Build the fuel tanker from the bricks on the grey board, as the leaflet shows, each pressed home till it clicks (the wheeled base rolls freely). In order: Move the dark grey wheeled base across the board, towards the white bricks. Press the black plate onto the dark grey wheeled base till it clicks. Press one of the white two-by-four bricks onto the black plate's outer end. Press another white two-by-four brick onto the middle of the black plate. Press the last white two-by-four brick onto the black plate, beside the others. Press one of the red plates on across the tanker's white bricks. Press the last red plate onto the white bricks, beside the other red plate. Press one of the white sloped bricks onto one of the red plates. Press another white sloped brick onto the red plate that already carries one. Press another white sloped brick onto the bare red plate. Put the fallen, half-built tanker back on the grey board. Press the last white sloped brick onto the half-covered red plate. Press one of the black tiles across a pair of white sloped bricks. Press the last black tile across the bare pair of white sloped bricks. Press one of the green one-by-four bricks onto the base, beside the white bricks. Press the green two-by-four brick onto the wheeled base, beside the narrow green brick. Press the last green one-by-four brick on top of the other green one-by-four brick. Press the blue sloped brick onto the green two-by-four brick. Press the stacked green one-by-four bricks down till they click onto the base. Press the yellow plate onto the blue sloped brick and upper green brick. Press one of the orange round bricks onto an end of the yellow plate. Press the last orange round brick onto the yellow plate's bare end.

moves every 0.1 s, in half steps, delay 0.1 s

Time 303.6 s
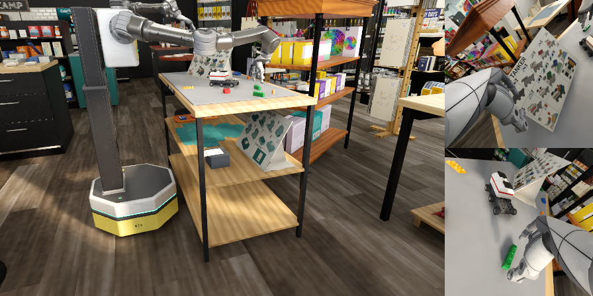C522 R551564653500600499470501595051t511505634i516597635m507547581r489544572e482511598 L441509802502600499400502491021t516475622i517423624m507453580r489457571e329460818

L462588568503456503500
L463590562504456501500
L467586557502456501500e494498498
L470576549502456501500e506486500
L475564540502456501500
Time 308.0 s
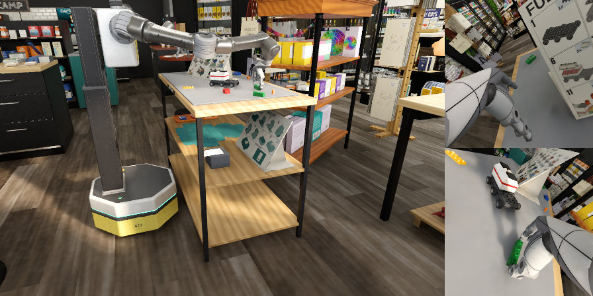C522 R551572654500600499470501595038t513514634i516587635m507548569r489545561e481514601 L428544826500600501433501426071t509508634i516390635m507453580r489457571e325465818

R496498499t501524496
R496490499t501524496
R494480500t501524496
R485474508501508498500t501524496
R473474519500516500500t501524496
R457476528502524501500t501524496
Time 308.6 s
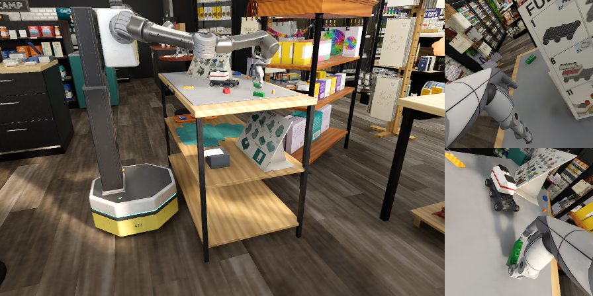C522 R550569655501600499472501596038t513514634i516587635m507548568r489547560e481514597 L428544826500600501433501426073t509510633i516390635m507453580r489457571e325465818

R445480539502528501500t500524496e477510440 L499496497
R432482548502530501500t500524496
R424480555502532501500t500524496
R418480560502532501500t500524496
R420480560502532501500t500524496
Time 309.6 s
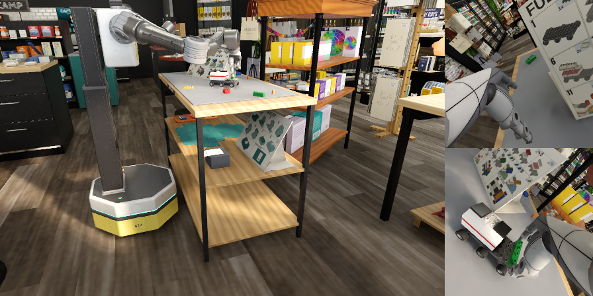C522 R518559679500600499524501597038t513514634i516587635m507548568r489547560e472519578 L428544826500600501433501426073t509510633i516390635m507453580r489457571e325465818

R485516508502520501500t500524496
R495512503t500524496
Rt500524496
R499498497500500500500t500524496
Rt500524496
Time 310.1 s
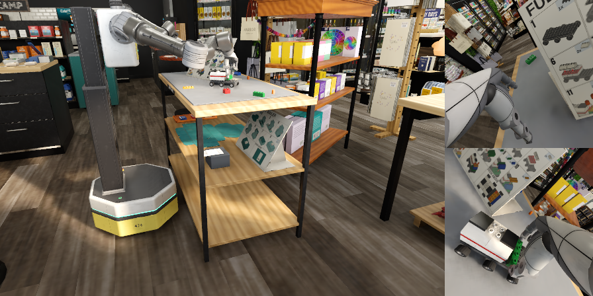C522 R513562683499600500541500591038t513514634i517587635m507548568r489547560e471523579 L428544826500600501433501426073t509510633i516390635m507453580r489457571e325465818

R501498496t500524496
R504502495t500524496
R506504494t500524496
R504504495t500524496
R501502496t500524496
R499502497500502500500t500524496
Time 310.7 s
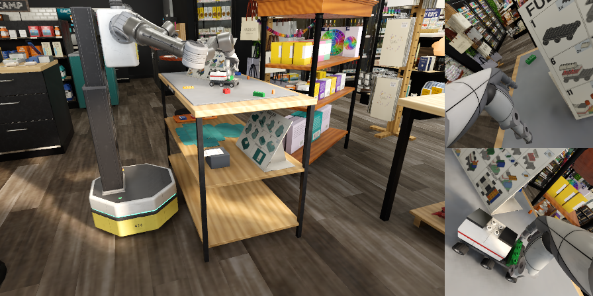C522 R515562683499600500541500591038t513514634i517587635m507548568r489547560e471523579 L428544826500600501433501426073t509510633i516390635m507453580r489457571e325465818

R499504497t500524496
R499504497t500524496
R499504497t500524496
Rt500524496 L499498497
Rt500524496
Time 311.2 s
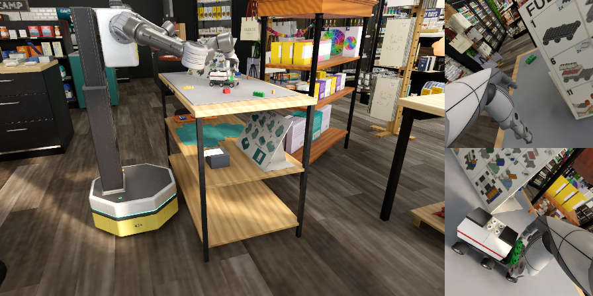C522 R515563683499600500542500591038t513514634i517587635m507548568r489547560e471524579 L428543826500600501433501426073t509510633i516390635m507453580r489457571e325465818

Rt500524496
Rt500524496
R499504497t501528495i502473495
R499510497t502534493i503467493
R499516497t502535492i503466492
R499522497t502535492
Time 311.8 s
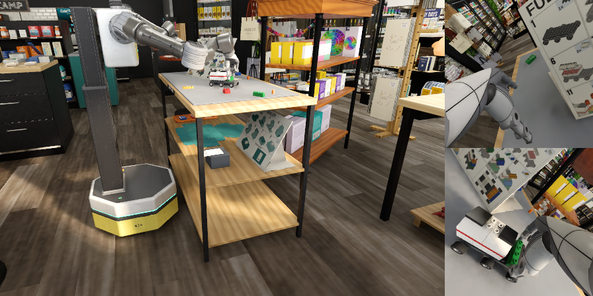C522 R515564683500600500542500591038t513514634i517587635m507548568r489547560e471524579 L428544826500600501433501426073t509510633i516390635m507453580r489457571e325465818

R499524497t502535492
Rt502535492
R499522497t503535492
R499522497t503535493
Rt503535493
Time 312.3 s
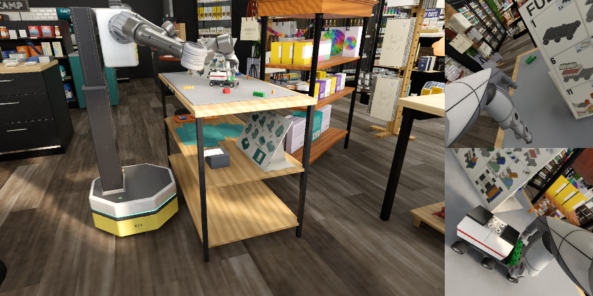C522 R515565683500600500542500591038t513513633i517586635m507548568r489547560e471525579 L427543826501600501433501426073t509510633i516390635m507453580r489457571e326464819

Rt503535493
R497520497t503535493 L500498500t501496501i500502501
R497514497t503535493 L497502510500508500500t501492501i500505501
R499508497t502525496i502476496 L493506523500516500500t502489501i500508501
R499504497t500507500i500493500 L486510537500524500500t502489500i500510500
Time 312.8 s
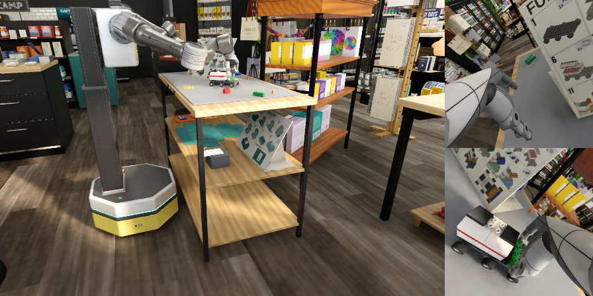C522 R515564683500600500542500591038t512513634i517586635m507548568r489547560e471525579 L427544827500600501431501427067t509506634i516392636m507453580r489457571e325465818

R499500497t500499500i500501500 L480512548500530500500t500498500i500503500
R499498497 L474516561500532500500t500486501i500515501m500500497r500499498
Ri500501500 L472520575500532500500t500499500i500499500m499500500r500500501
R497498497t500500499 L468524588500532500500t501499499i500500499m500500501r500500501
Rt499497500i500503500 L465526596500532500500t499499499i500500499m500500501r500500501
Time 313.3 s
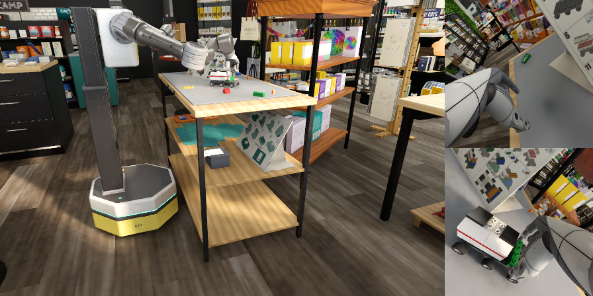C522 R515564683499600500542501591041t512511634i517588635m507548568r489547560e471525579 L422549842500600500414500448045t512491635i516407637m507453579r489456570e318466816

R499498497t499493500i500507500m500499504r500498503 L464526593500530500500t500483499i501518499m500500497r500500497
Rt499495501i500508500m500499506r500499505 L465526590500528500500t500501500i500499500m500501500r501500500
Rt500498500i500505500m500500506r500499506 L468524582502528501500m500500501r500500501
R499498497t500501500i500501500m500500507r500499506 L472520573502528501500i499489500
Rm500500506r500499505 L476516562502530501500
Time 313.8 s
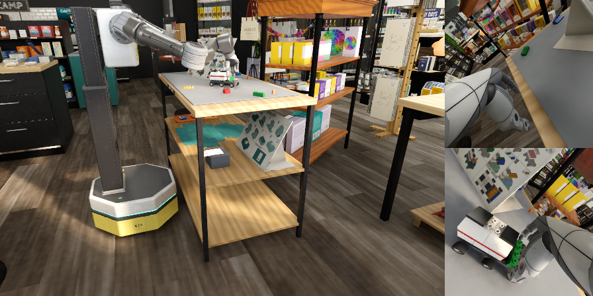C522 R515564683499600500542501591051t511505634i517597635m507547573r489546565e471525579 L413557868500600499404500474045t512491634i517406636m507453580r490457571e325465818

R499496497r500498504 L481514553500532500500
R499488497m500500502r500499503 L487510542500530500500
R499476497m500500501 L492506531500524500500e550526516
R499466491501504498500 L492502518500514500500e528524511
R500458479501512498500 Le515510505
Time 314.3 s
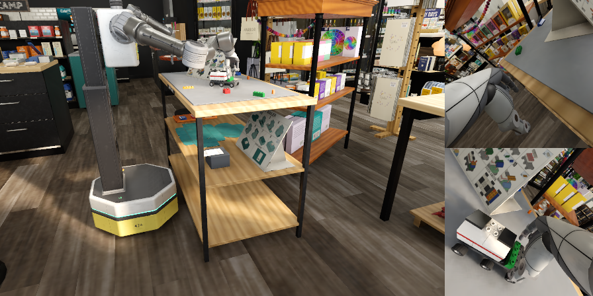C522 R515561683500600500542501591049t511507634i517596635m507547580r489544571e471523579 L409561882500600499400500501051t511495634i516403636m507453580r489456572e340467823

R503460457500522500500
R508468435500532500500 L499496496502500501500
R512476416500536500500
R513476401500536500500
R512474397500536500500
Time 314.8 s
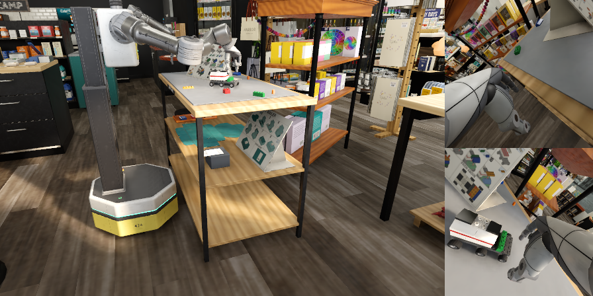C522 R517552667500600500564500577049t511507634i517596635m507547580r489544571e467519569 L409561883500600500400500502051t511495634i516403636m507453580r489456572e341468823

R512474397499536502500
R511476405499536502500
R512480416500536500500e470470457
R510484428498536499500
R507486439498536499500
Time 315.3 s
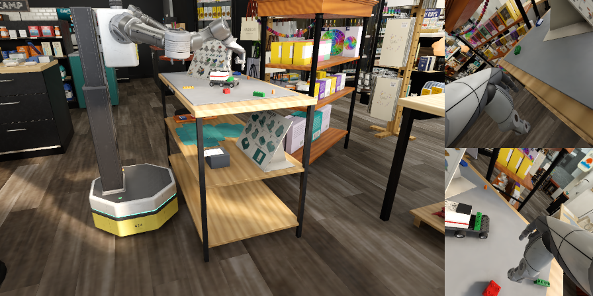C522 R520546643500600500586500552049t511507634i517596635m507547580r489544571e457511553 L408561883500600500400500502051t511495634i516403636m507453580r489456572e341468823

R504488453500532500500
R503492463500526500500
R501494477498516499500
R501496490
hold
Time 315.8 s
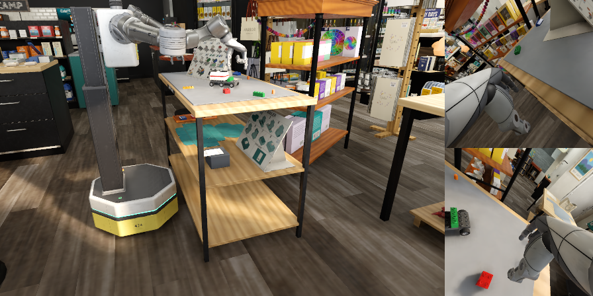C522 R522544633500600500595500531049t511507634i517596635m507547580r489544571e453508548 L408561883500600500400500502051t511495634i516403636m507453580r489456572e341469823

hold
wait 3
L499496496
hold
hold
hold
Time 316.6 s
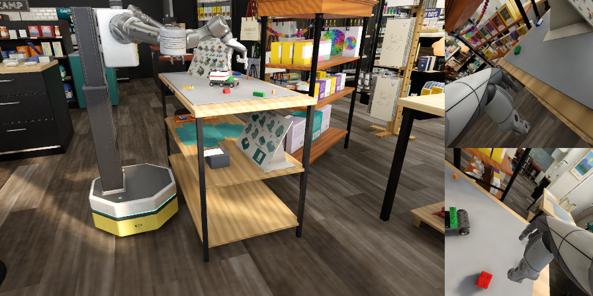C522 R522544633500600499595500531049t511507634i517596635m507547580r489544571e453508548 L409561882500600500400500502051t511495634i516403636m507453580r489456572e341468823

B499502496
B498507485
B496514471
B495522457
B494528445
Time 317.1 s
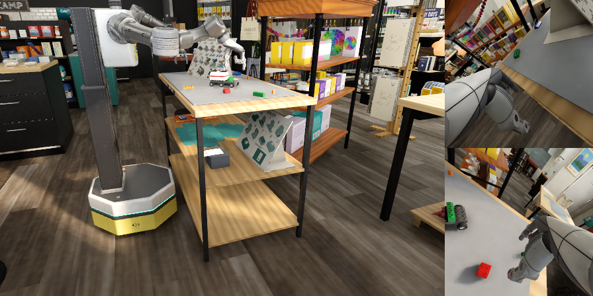C522 R519544628500600500596500527049t511507634i517596635m507547580r489544571e446508546 L416560882500600500400500506051t511495634i516403636m507453580r489456572e346468826

B493532435
B492534430
B492536427
B492536428
B492534431
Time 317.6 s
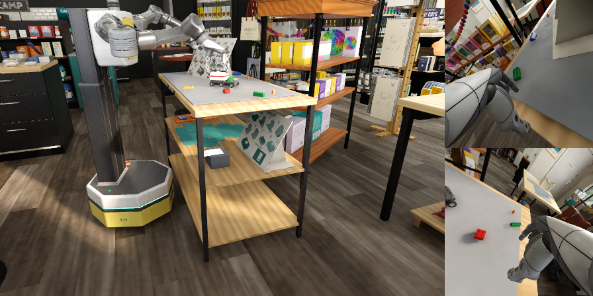C522 R496544605500600500600500503049t511507634i517596635m507547580r489544571e406508543 L457561876500600500405500530051t511495634i516403636m507453580r489456572e376468838

B493530438
B494525448
R498500496 B496519461
B497512475
B499505489
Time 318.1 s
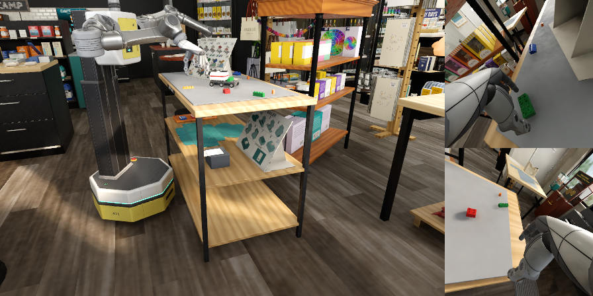C522 R471544589500600500598500481049t511507634i517596635m507547580r489544571e371508547 L493561862499600500413500550051t511495634i516403636m507453580r489456572e404468843

hold
hold
hold
L496498501
hold
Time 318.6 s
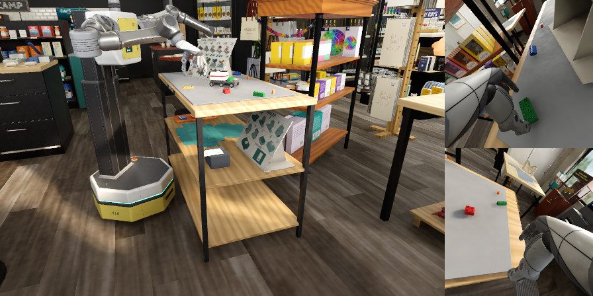C522 R470544587500600500598500480049t511507634i517596635m507547580r489544571e368508548 L495561860500600500414500551051t511495634i516403636m507453580r489456572e407468842

hold
hold
hold
L502508498
L504522497
L504536497500502500500e520526498
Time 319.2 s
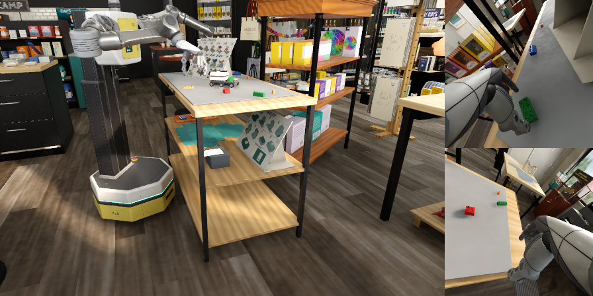C522 R470544588500600499598500480049t511507634i517596635m507547580r489544571e369508548 L495562861500600500414500551051t511495634i516403636m507453580r489456572e407469842

L502540498e516532501
L498534500500502500500
L498524498t500499500i500499500
L498512498t501495500i500503499
Lt501492500i500506499
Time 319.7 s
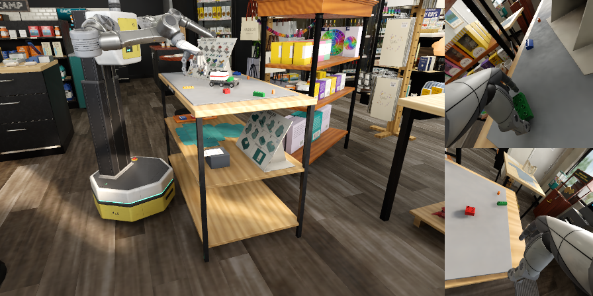C522 R470544588500600499598500480049t511507634i517596635m507547580r489544571e369508548 L496571861499600500415500552051t511495634i516403636m507453580r489456572e411475842

L498498498t502490500i500509500
Lt502489500i500510500
Lt501491500i500511500
Lt500494500i501508500m500500499r500500499
Lt501486498i502516498m500500496r500500497
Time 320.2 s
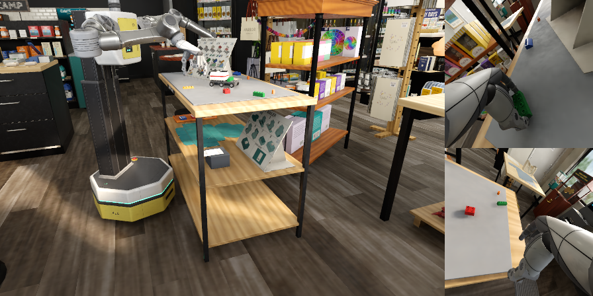C522 R470544588500600499598500480049t511507634i517596635m507547580r489544571e369508548 L495572861500600500415500552038t513486634i516410635m507453580r489456572e412475842

Lt501477497i502523497
Lt501477497m500500497r500500497
Lt502476496i502523497m500500497r500500497
R500500498t500499500 L498496498t501476496m500500497r500500497
R509502502500504500500t500498500i500501500 L498488498t501476496m500500497r500500497e492500502
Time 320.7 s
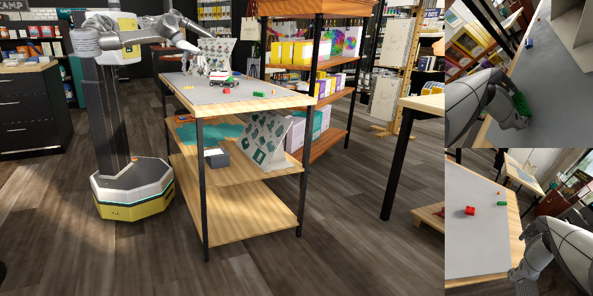C522 R470544588500600499598500480049t511506634i517596635m507547580r489544571e369508548 L495572861499600500415500552037t513486634i516412635m507453575r489456567e412475842

R520504506500508500500 L497478496t501477496m500500497r500499497e487498505
R535506509500512500500 L498468492500504498500t501477496m500500497r500499497e487494505
R547508511500516500500 L503458485500510498500t501477496m500500497r500499497e490490502
R560512514500518498500 L508452470500514500500t501477496m500500497r500499497
R571516518500518498500 L510446459500518500500t501477496m500499497
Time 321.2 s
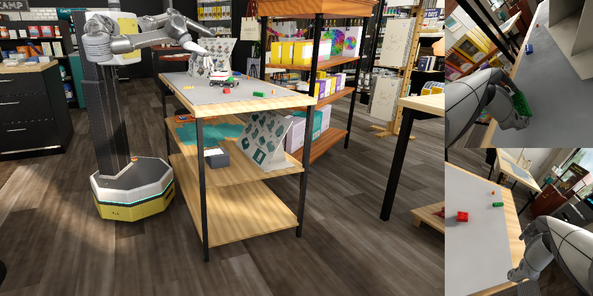C522 R478545590499600500596500471051t511505634i517597635m507547580r489544571e378512551 L496566859500600500417500555037t513485634i517411635m507453571r489455563e408473843

R586518521500516498500 L513442446500520500500t501477496r500499498
R597518525500516498500 L515438436500518500500t501477496r500499499
R604520527500516498500 L519432425500518500500t501477496
R606522527500518498500 L521424416500520500500t501477496
R608522526500518498500e595504582 L522420412498520500500t501477496
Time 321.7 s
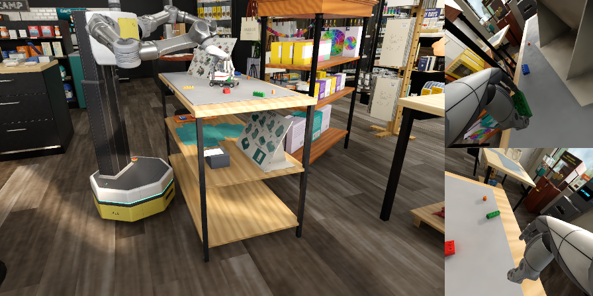C522 R505551597499600500589501455051t511505634i517597635m507547580r489544571e401519565 L501549842500600500428500570037t513485634i517411635m507452568r489454560e406468843

R608522528498516498500e592496589 L524420409498518500500t501477496
R604520527497516496500e590492596 L523420407500518500500t501478496
R599520526499518496500e581490604 L523418407500520500500t501478496
R590518522499518496500e574484607 L523416407498520500500t502477496
R580516520499518496500 L521420408498520500500t502477496
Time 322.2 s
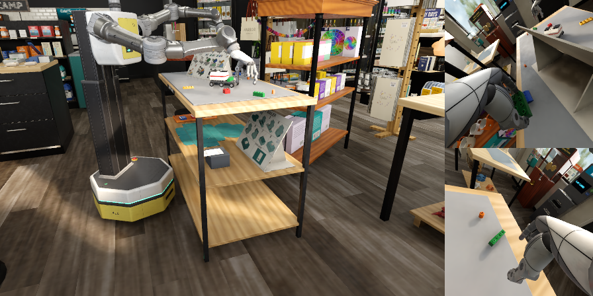C522 R531557604498600501582502443051t511505634i517597635m507547580r489544571e425518590 L507529820500600501440500580037t513485634i517412635m507452568r489454560e408465841

R564514515499518496500 L521420408500520500500t502477496
R550516512499516496500 L521420406500518500500t502477496
R530520506497514496500 L514426401498518500500t502477496e552482465
R510520500497510496500 L504434395498520500500t502477496
R500512498 L493446387500520500500t502477496
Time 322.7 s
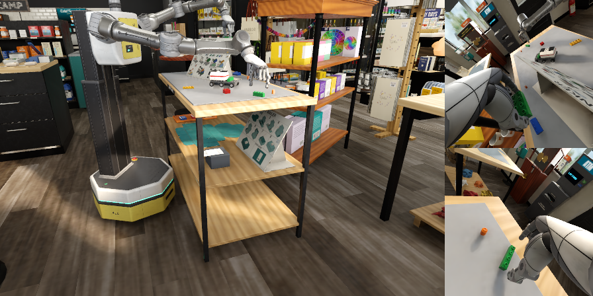C522 R547563608499600500572501430051t511505634i517597635m507547580r489544571e439513616 L514507793500600500457500590037t513485634i517411635m507452568r489454560e419461834

R495504497500502498500 L482460383500518500500t502477496
L469474382500518500500t502477496
L464490385498520500500t502477496e530492475
L464502385498520500500t502477496e533490471
L467514382498518500500t502477496
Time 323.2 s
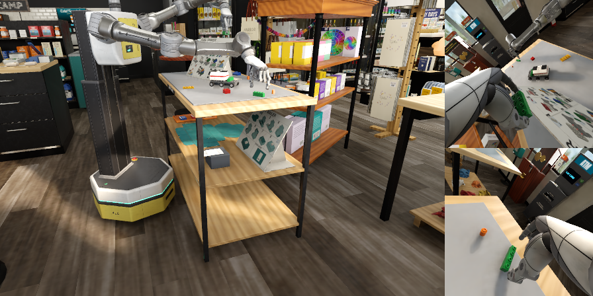C522 R548564608500600500571500429051t511505634i517597635m507547580r489544571e439513618 L508500762500600501474499597037t513485634i517411635m507452568r489454560e427458828

L477528382498518500500t502477496
L488540384498520500500t502477496
L502552391500520500500t502477496e567516441
L511562398500518500500t502477496e570520432
L518568400498518500500t502477496e572530426
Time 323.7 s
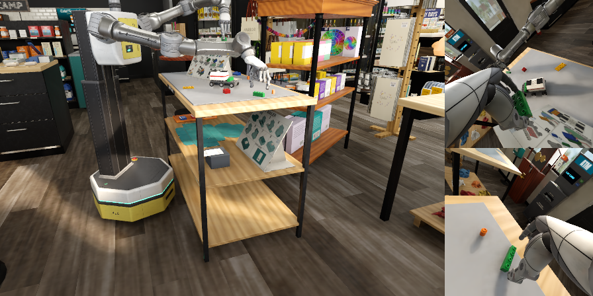C522 R548564608500600500571500429051t511505634i517597635m507547580r489544571e439513618 L505511732499600501492499600037t513485634i517411635m507452568r489454560e440459817

L523572403498518498500t503477496
R494496499 L525572405500518498500t503477496
L523572405500520498500t503477496
L523570407500520498500t503477496e558552404
L524570409500518498500t503477496e550552399
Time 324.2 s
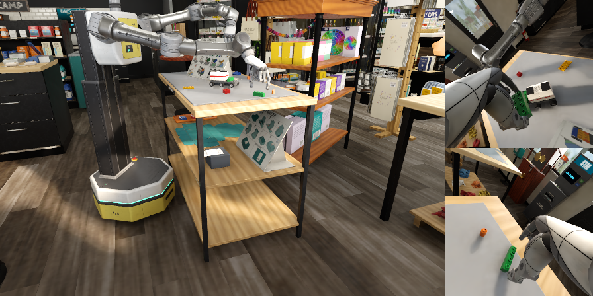C522 R548564608500600500571500429051t511505634i517597635m507547580r489544571e439513618 L511530706499600501510499599037t513485634i517411635m507452568r489454560e457469796

L522566418500518498500t503477496e543556401
L519560426500518498500t503477496e535554403
L515554437500518498500e524550411
L512548449500518498500e519548416
L508544461498518498500e513546428
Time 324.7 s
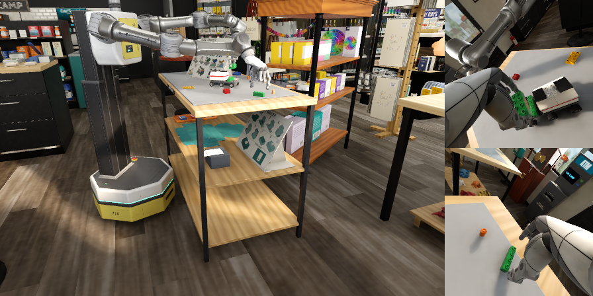C522 R548564608500600500571500429051t511505634i517597635m507547580r489544571e439513618 L517547685499600501527499596037t513485634i517411635m507452568r489454560e467481772

L505542474498518498500
L501534487500516498500
L499524496502512498500
L498512500
L496502501
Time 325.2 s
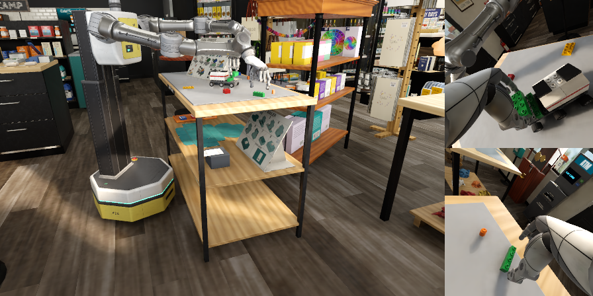C522 R548564608500600500571500429051t511505634i517597635m507547580r489544571e439513618 L519557680499600501540499591037t513485634i517411635m507452568r489454560e469490760

hold
hold
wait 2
R492498502
R490496502 L498498502
hold
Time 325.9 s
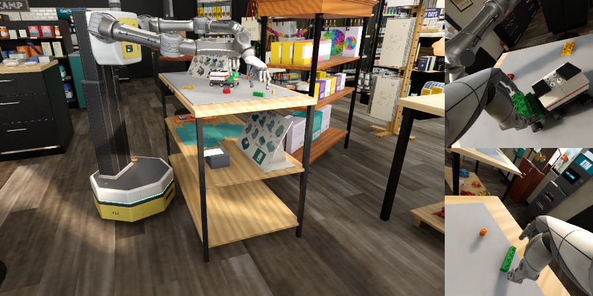C522 R548564608500600500571500429051t511505634i517597635m507547580r489544571e439513617 L519557680500600501540499592037t513485634i517411635m507452568r489454560e469490760

hold
hold
L498502500
L500506500498500500500
L498514500
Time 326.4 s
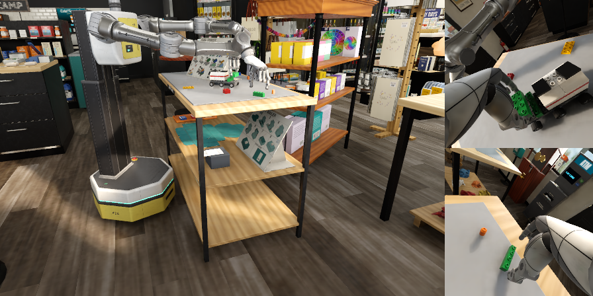C522 R547564608500600500571500429051t511505634i517597635m507547580r489544571e439513617 L519557681500600501540499592037t513485634i517411635m507452568r489454560e469491760

L496518501
L494516501
L494512501
L494508501
L496504501
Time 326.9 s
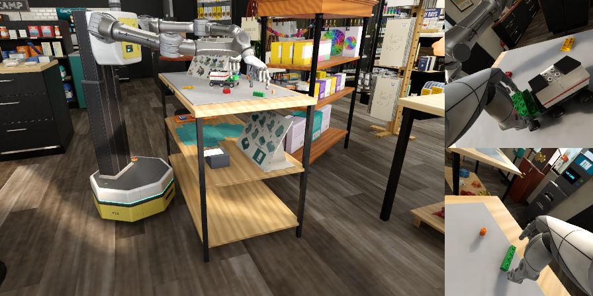C522 R547564608500600500571500429051t511505634i517597635m507547580r489544571e439513617 L519562681499600500540500592037t513485634i517411635m507452568r489454560e469494759

R494498499 L496502501
L496502501
L496502501
L496502501
L496502501
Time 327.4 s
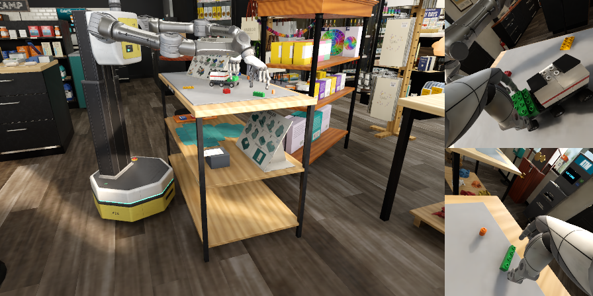C522 R547564608500600500571500429051t511505634i517597635m507547580r489544571e439513617 L519563681499600500540500592037t513485634i517411635m507452568r489454560e469494759

L496504501
R494498501
hold
hold
hold
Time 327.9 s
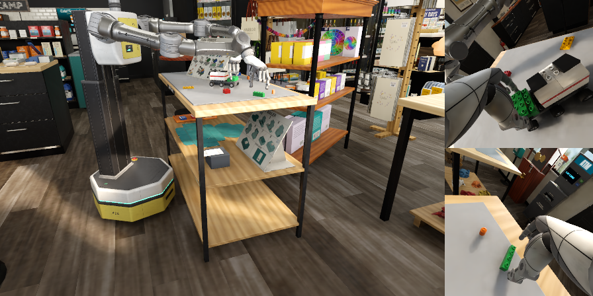C522 R547564608500600500571500429051t511505634i517597635m507547580r489544571e439513617 L519563681499600500540500592037t513485634i517411635m507452568r489454560e469495759

hold
L496498501
L496494501
L498494500
L498494502502498502500
